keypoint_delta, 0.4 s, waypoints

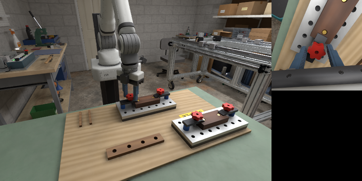R -26 309 534, 0 100 0, 80 0 -59, 46. Base. Camera 404, 0 47 88, 100 1 0

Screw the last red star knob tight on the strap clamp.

R500500500532500472468500529 B500500500
